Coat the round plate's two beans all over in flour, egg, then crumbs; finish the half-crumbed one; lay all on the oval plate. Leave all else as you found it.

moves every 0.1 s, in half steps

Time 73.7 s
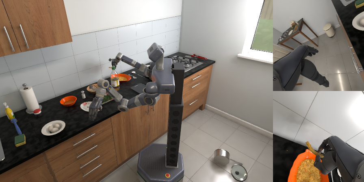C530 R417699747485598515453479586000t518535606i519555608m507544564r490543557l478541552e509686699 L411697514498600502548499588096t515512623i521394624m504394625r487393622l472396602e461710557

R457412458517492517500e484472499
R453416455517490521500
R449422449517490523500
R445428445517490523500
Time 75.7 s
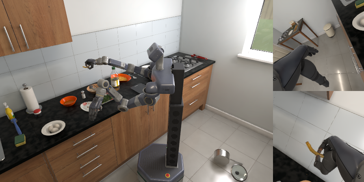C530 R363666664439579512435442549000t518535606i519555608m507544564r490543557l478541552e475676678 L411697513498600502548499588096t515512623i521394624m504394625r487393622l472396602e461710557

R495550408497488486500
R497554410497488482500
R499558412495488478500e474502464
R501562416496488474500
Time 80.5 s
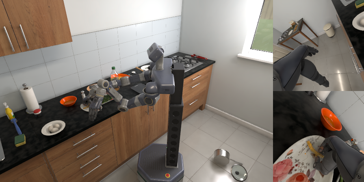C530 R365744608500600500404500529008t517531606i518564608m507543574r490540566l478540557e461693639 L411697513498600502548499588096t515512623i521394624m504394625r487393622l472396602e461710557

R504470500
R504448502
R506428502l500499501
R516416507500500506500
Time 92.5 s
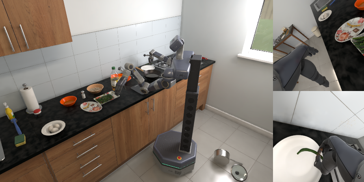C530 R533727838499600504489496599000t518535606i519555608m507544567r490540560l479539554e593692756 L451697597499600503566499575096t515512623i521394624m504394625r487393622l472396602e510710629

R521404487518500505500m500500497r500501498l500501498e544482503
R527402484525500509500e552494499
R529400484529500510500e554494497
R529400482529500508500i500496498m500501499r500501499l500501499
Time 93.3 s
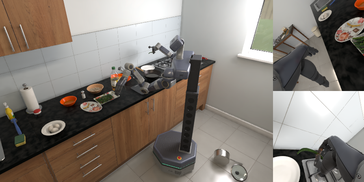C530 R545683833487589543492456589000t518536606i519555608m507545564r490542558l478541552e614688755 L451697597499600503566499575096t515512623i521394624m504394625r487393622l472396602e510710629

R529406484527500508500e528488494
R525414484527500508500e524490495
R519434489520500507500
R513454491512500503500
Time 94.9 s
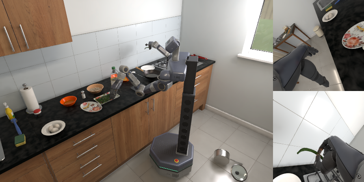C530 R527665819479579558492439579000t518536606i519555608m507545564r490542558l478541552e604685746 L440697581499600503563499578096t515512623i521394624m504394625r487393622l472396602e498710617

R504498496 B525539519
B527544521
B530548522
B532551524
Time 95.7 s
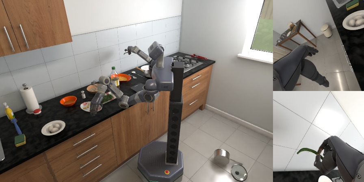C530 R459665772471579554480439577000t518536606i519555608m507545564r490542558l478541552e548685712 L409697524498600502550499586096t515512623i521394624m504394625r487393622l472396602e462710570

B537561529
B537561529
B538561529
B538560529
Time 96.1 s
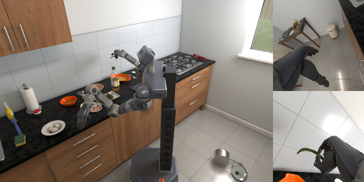C530 R422665739466579552473439575000t518536606i519555608m507545564r490542558l478541552e516685688 L394697487498600502542499591096t515512623i521394624m504394625r487393622l472396602e443710538

B536559528
B535557527
B534554526
B532551525
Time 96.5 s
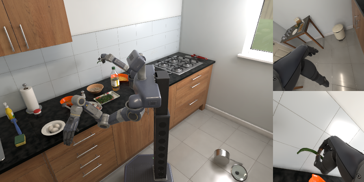C530 R391665706462579549467439572000t518536606i519555608m507545564r490542558l478541552e488685662 L384697452498600502535499594096t515512623i521394624m504394625r487393622l472396602e428710507

B530548523
B528545521
B526541519
B523536517
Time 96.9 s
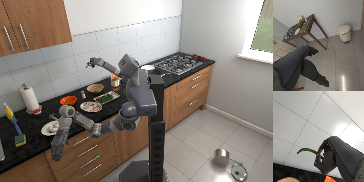C530 R368665679459579546463439570000t518536606i519555608m507545564r490542558l478541552e467685640 L377697425498600502529499596096t515512623i521394624m504394625r487393622l472396602e418710481

B520531515
B516526513
B513520510
B510515507
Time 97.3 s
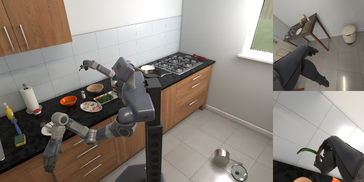C530 R357665663457579545460439569000t518536606i519555608m507545564r490542558l478541552e456685626 L375697409498600502525498597096t515512623i521394624m504394625r487393622l472396602e413710466

B506510505
hold
hold
hold
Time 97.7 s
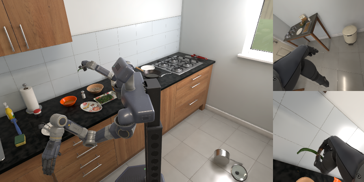C530 R355665661457579545460439569000t518536606i519555608m507545564r490542558l478541552e453685623 L375697407498600502525499597096t515512623i521394624m504394625r487393622l472396602e412710462

hold
hold
hold
Rt500503499i501495497r499501500
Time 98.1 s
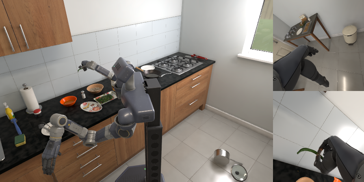C530 R355665661457579544460439569000t518536606i519555608m507545564r490542558l478541552e453685623 L375697407498600502525499597096t515512623i521394624m504394625r487393622l472396602e412710462

hold
hold
hold
R504508504492500492500
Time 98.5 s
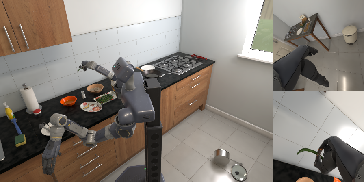C530 R355665661458579544459440569000t518535607i519555607m507545564r490542558l478541552e453685623 L375697408498600502525499597096t515512623i521394624m504394625r487393622l472396602e412710462

R507518510485498483500
R509524513481496477500
R511528517478496475500
R511532517476496475500
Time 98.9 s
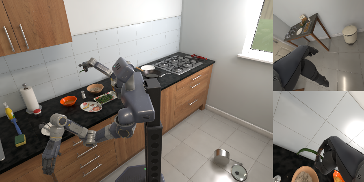C530 R357672664472591530449460576000t518535607i519554607m507545564r490542558l478541552e451681624 L375697407498600502525499597096t515512623i521394624m504394625r487393622l472396602e412710462

R513536519476496475500
R515552523481496477500
R520566527483494481500e500504500
R522578529487494485500
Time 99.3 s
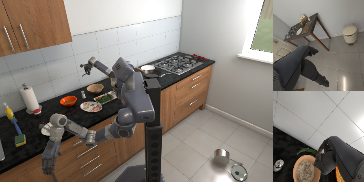C530 R361685669487598514441480578000t518535607i519554607m507545564r490542558l478541552e449679624 L375697407498600502525499597096t515512623i521394624m504394625r487393622l472396602e412710462

R524582531493494488500
R524588529498494494500
R524588529498494496500
R522588527496492496500e516536495
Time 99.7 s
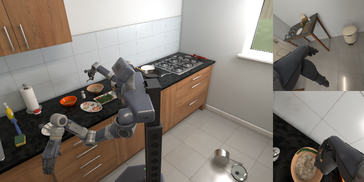C530 R365705676491599511436486576000t518535607i519554607m507545564r490542558l478541552e453689623 L375697407498600502525499597096t515512623i521394624m504394625r487393622l472396602e412710462

R520588527494494494500
R518584525489494491500
R515578521487494489500
R513558515491496490500
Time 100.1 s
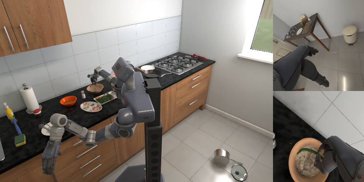C530 R369724681498600502432497573000t518535607i519554607m507545564r490542558l478541552e453694621 L375697408498600502525499597096t515512623i521394624m504394625r487393622l472396602e412710462

R509538510494498494500
R506516504
R504502500
hold
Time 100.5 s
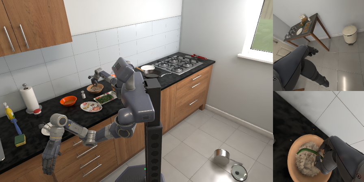C530 R370727682500600500431500573000t518535607i519554607m507545564r490542558l478541552e451695621 L375697407498600502525499597096t515512623i521394624m504394625r487393622l472396602e412710462

hold
hold
hold
R502496496
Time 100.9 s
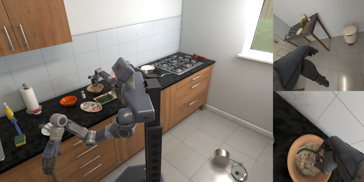C530 R370727682500600500431500573000t518535607i519554607m507545564r490542558l478541552e451695621 L375697408498600502525499597096t515512623i521394624m504394625r487393622l472396602e412710462

hold
R502496498
hold
hold
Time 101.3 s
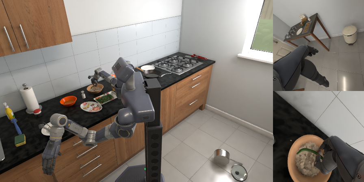C530 R370727682500600500431500573000t518535607i519554607m507545564r490542558l478541552e451695621 L375697407498600502525499597096t515512623i521394624m504394625r487393622l472396602e412710462

hold
R508514500
R516532501
R522546501
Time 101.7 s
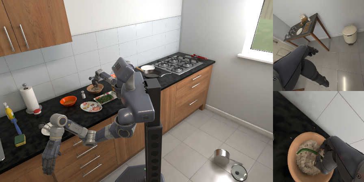C530 R371732682500600500431500573000t518535607i519554607m507545564r490542558l478541552e452697620 L375697407498600502525499597096t515512623i521394624m504394625r487393622l472396602e412710462

R522550503e516522495
R516544501
R510534499
R506528498
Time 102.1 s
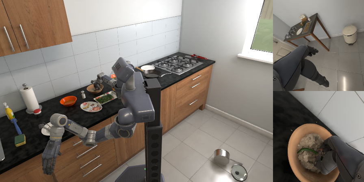C530 R374741683500600500431500573000t517535607i519555607m507545564r490542558l478541552e455702619 L375697408498600502525499597096t515512623i521394624m504394625r487393622l472396602e412710462

R504522500
R498512502t501504498i501496499
R494504506
R489498511
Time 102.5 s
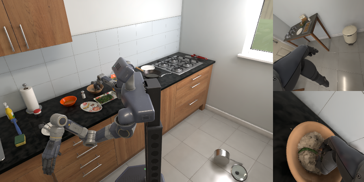C530 R373744684500600500431500573000t518536606i519554608m507545564r490542558l478541552e454703618 L375697407498600502525499597096t515512623i521394624m504394625r487393622l472396602e412710462

R483498517
R481498519
R483498519
R487498513
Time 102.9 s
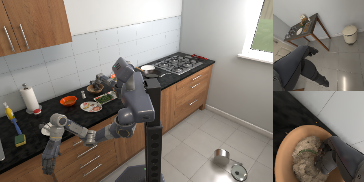C530 R369744689500600500431500573000t518535606i519554608m507545564r490542558l478541552e447699619 L375697407498600502525499597096t515512623i521394624m504394625r487393622l472396602e412710462

R492498508
R502498500
R510498491
R517498483
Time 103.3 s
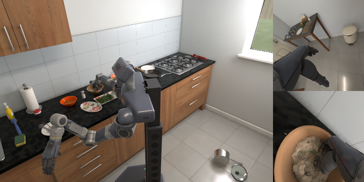C530 R369744688500600500431500573000t518535606i519554608m507545564r490542558l478541552e446698619 L375697407498600502525499597096t515512623i521394624m504394625r487393622l472396602e412710462

R523496477
R525496474
R525496474
R519498481
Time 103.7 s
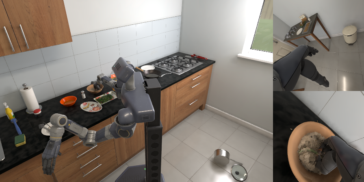C530 R374744683500600501432499573000t518535606i519554608m507545564r490542558l478541552e454703618 L375697407498600502525499597096t515512623i521394624m504394625r487393622l472396602e412710462

R513498489
R500498500
R489500511
R483498517
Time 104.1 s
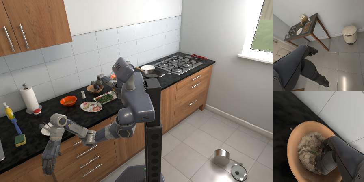C530 R373744685500600500431500573000t518535606i519554609m507545564r490542558l478541552e453703618 L375697407498600502525499597096t515512623i521394624m504394625r487393622l472396602e412710462

R485498517
R491498511
hold
hold
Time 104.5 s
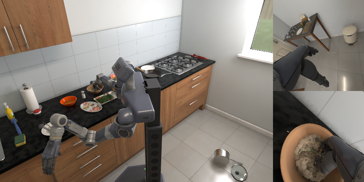C530 R371744687500600500431500573000t518535606i519554609m507545564r490542558l478541552e449701618 L375697407498600502525499597096t515512623i521394624m504394625r487393622l472396602e412710462

hold
hold
hold
R504500498
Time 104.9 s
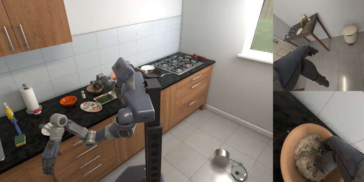C530 R371744687500600500431500573000t518535606i519554609m507545564r490542558l478541552e449701618 L375697407498600502525499597096t515512623i521394624m504394625r487393622l472396602e412710462

hold
hold
hold
hold
